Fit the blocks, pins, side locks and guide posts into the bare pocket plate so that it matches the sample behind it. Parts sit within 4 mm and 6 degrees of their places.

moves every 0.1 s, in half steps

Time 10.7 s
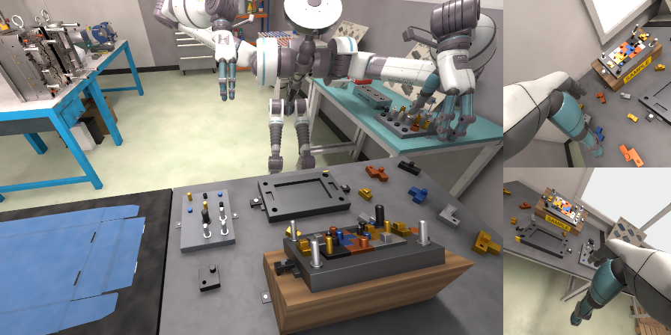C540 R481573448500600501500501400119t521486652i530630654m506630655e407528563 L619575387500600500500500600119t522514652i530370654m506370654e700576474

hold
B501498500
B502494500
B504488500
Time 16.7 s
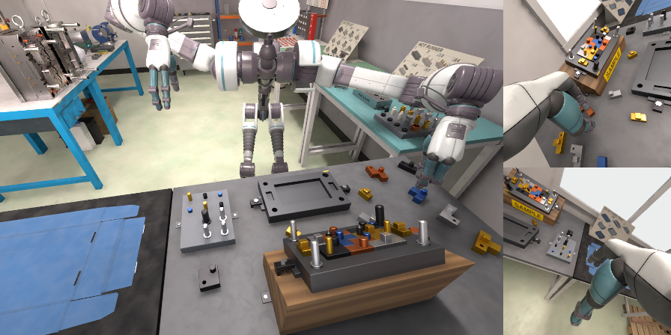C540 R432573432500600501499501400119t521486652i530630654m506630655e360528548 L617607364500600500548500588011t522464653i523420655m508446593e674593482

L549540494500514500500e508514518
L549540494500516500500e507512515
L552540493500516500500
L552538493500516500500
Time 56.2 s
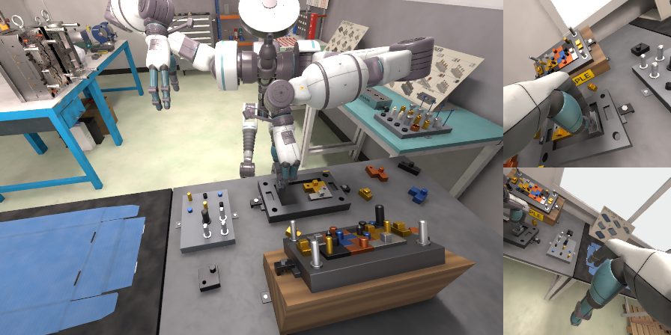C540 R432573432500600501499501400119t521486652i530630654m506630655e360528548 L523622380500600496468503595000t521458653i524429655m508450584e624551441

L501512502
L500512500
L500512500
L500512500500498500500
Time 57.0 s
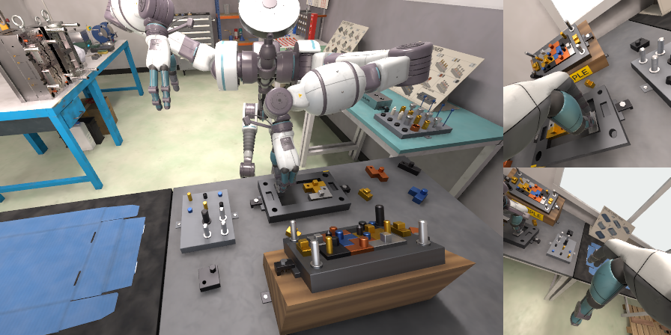C540 R432573432500600501499501400119t521486652i530630654m506630655e360528548 L523627380500600496467503594000t521458653i524429655m508450584e624554440

L500502500
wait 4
L500500500t502489497i502511496m500501501
Lt499500500i500501500m500500501
Lt500501500i500499500m500500499
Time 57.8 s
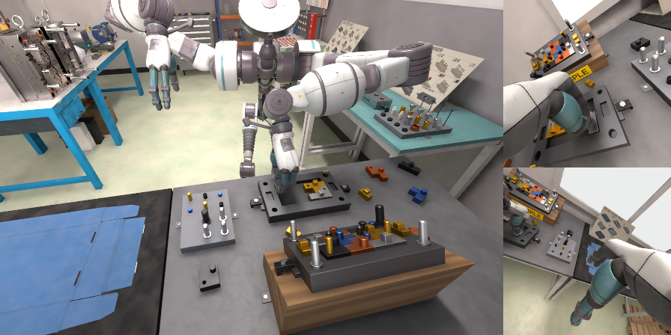C540 R432573432500600501499501400119t521486652i530630654m506630655e360528548 L523627380500600496467503594000t521459653i525429655m508451585e624554440

Lm500499499
Lt501500500i500499500
Lt501501500
Lt500505500i499495500m500500501
Lt500507500i498491499m500500503
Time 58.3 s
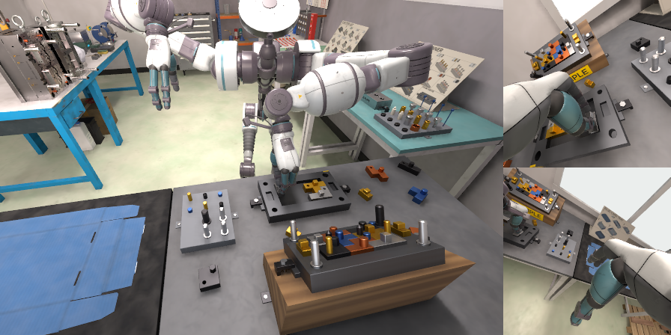C540 R432573432500600501499501400119t521486652i530630654m506630655e360528548 L523627380500600496467503594006t521463653i524425655m508450585e624554440

Lt500505500i499492499m500497506
Lt500501500i499496500
Lt500498500m500498504
Li500501500
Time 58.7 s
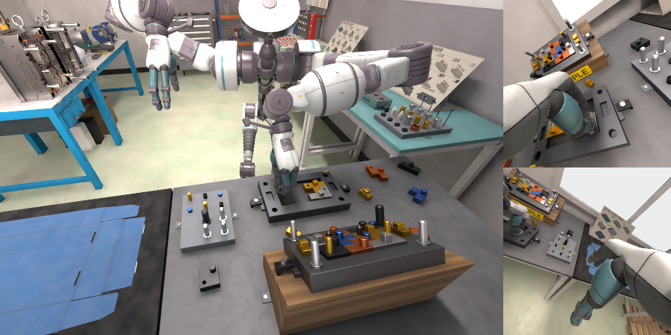C540 R432573432500600501499501400119t521486652i530630654m506630655e360528548 L523627380500600496467503594012t521466653i523419655m508447591e624554440

L500490500m500499502
L502474499e500480506
L509456495500498500500m500499502
L518442492500496500500m500499501
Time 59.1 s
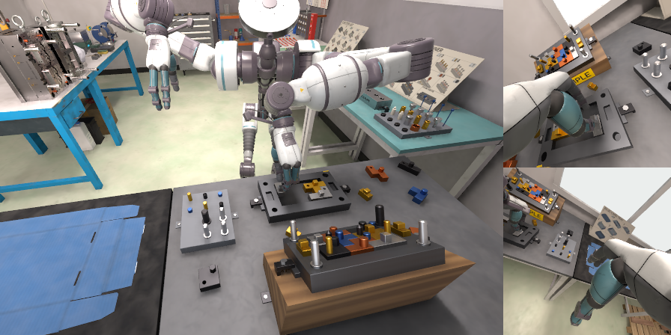C540 R432573432500600501499501400119t521486652i530630654m506630655e360528548 L524621379500600496466503594012t521465653i523419655m508446592e624551441

L534434487500494500500
L551432477500490500500e528470527
L568440469500486500500e533474529
L580454463500484500500e537488528
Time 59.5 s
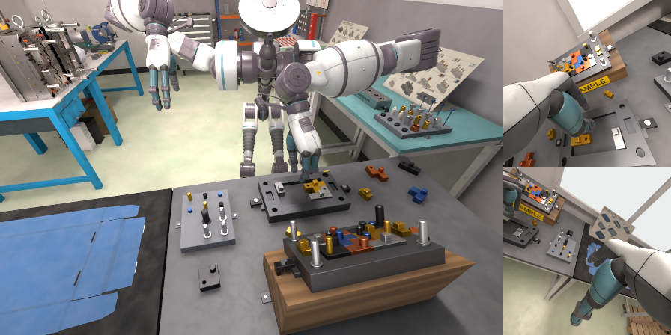C540 R432573432500600501499501400119t521486652i530630654m506630655e360528548 L535608374500600496459503591012t521465653i523419655m508446593e630546446

L590470459502484499500e541500527
L597484455502482499500e540506525
L599492454500480500500e535506522
L601498454500480500500e535508522
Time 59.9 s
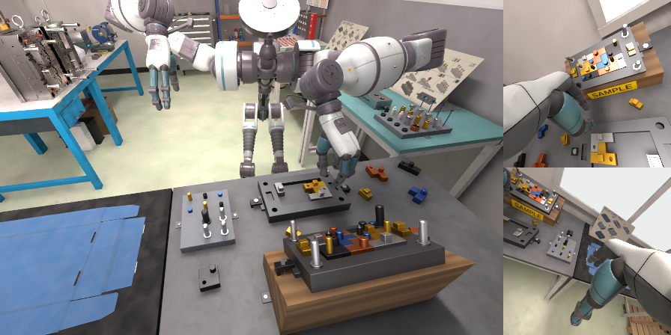C540 R432573432500600501499501400119t521486652i530630654m506630655e360528548 L555604365500600497447502585012t521465653i523419655m508446593e638547452

L599500454499480498500e530508520
L599504454499480498500e527512516
L599506454500480500500e523514513
L599510454500482500500e523518511
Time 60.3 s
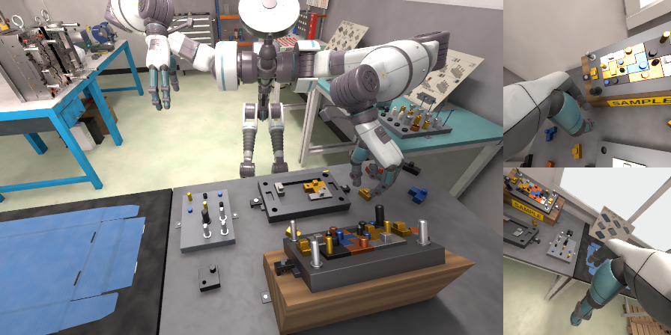C540 R432573432500600501499501400119t521486652i530630654m506630655e360528548 L574605356500600498437502577012t521465653i523419655m508446593e644549455

L597522455499482498500e518516509
L594536458499482498500
L588546460499482498500
L584554461499484498500e510528499
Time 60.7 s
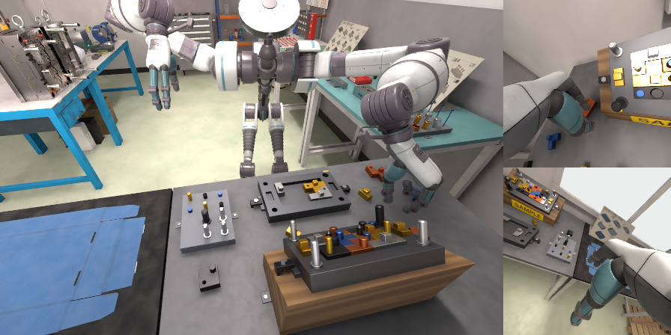C540 R432573432500600501499501400119t521486652i530630654m506630655e360528548 L596613346501600499426502567012t521465653i523419655m508446593e648554456

L580560463500484500500e508528497
L571558468498486501500e504526494
L559552474497488499500
L544536479497492499500
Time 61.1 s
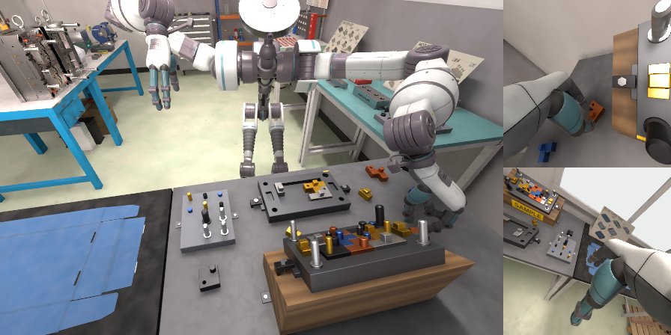C540 R432573432500600501499501400119t521486652i530630654m506630655e360528548 L610624340501600498420502560012t521465653i523419655m508446593e649560456

L527526487499494498500
L515514493
L506506498
L502502499
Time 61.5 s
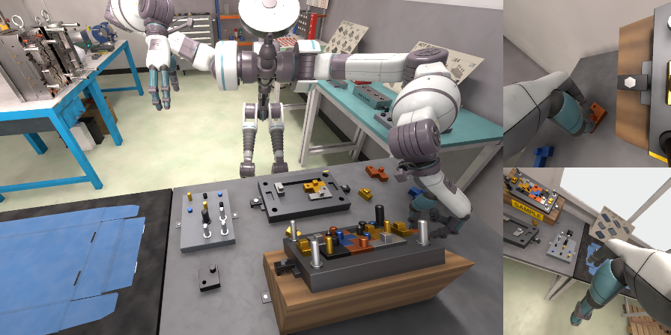C540 R432573432500600501499501400119t521486652i530630654m506630655e360528548 L613627338501600498419502559012t521465653i523419655m508446593e649562455

hold
hold
L500500500
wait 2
L500508500
L500518500
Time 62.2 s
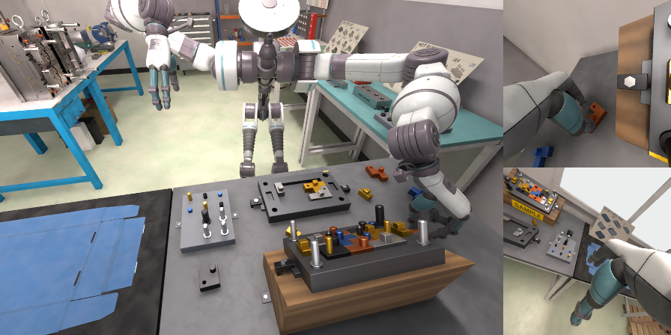C540 R432573432500600501499501400119t521486652i530630654m506630655e360528548 L613628338501600498419502559012t521465653i523419655m508446593e649562455

L500522500
L500520500
L500514500
L500510500
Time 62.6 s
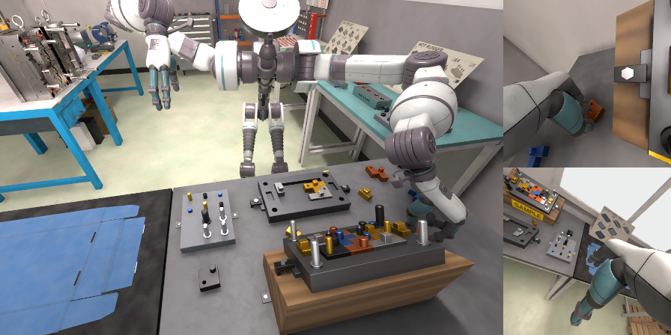C540 R432573432500600501499501400119t521486652i530630654m506630655e360528548 L613632338501600498419502559012t521465653i523419655m508446593e649564455

hold
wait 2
L500498500t500497500i500503500
L500496500t500495500i500504500
Li500505500
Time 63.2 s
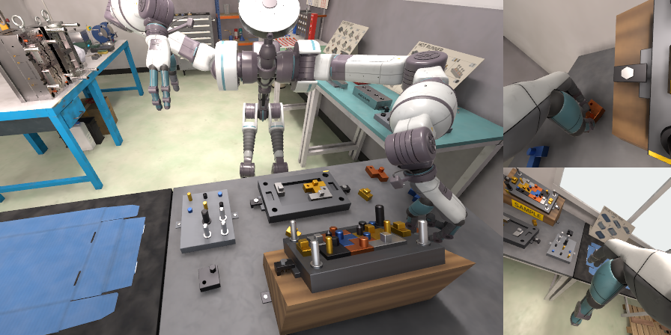C540 R432573432500600501499501400119t521486652i530630654m506630655e360528548 L613632338501600498419502559008t521462653i523422655m508446593e649564455

Lt500496500i500505500
Lt500496500i500505500
Lt500496500i500503500
Lt500496500i500499500
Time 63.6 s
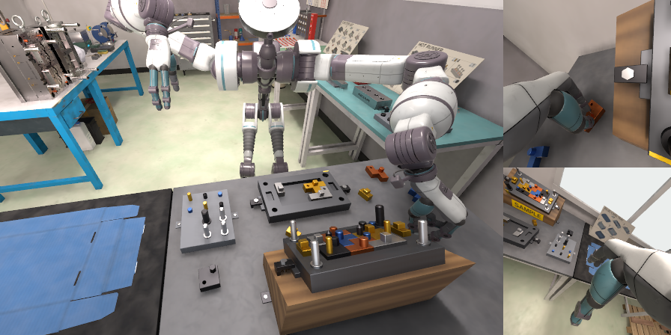C540 R432573432500600501499501400119t521486652i530630654m506630655e360528548 L613631338501600498419502559002t521458653i524426655m508446593e649564455

Li501505499
Lt501490497i502513496m500500497
Lt502482493i504522492m500501496
Lt502479492i504523491m500500496
Lt502479492i504523491m501500496
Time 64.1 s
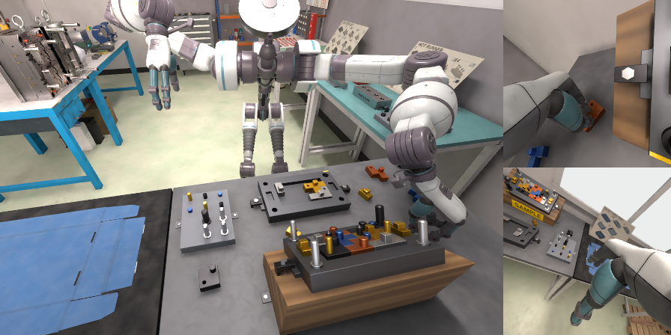C540 R432573432500600501499501400119t521486652i530630654m506630655e360528548 L613632338501600498419502559000t521456653i524428655m508446589e649564455

L498496501m501500496
L498492501m500500496
L500482500m500500496e499486503
L500472500
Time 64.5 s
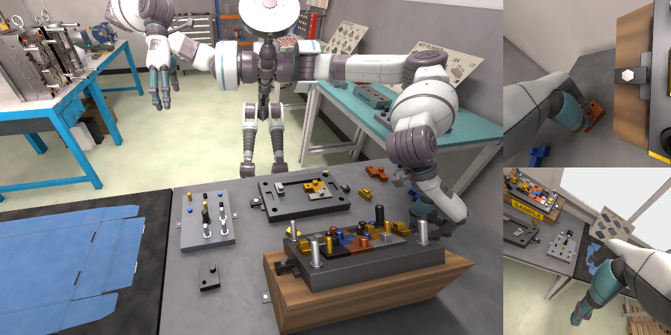C540 R432573432500600501499501400119t521486652i530630654m506630655e360528548 L613630338501600498419502559000t520455653i525428655m509446584e649563455

L500466500t504479493m500500496
L498470501
L500476500
L500488500t502486494i502514494m500499498
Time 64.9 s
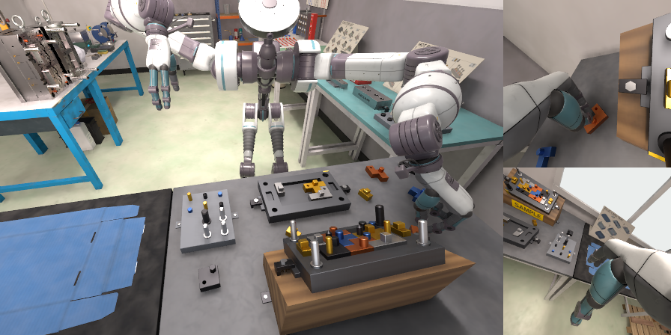C540 R432573432500600501499501400119t521486652i530630654m506630655e360528548 L613624338501600498419502559000t521450651i526436652m509446580e649561455

Lt502485494
Lt500503502i499495503m500500513
L500500500t500502502i499497503
Lt501500502i500499502
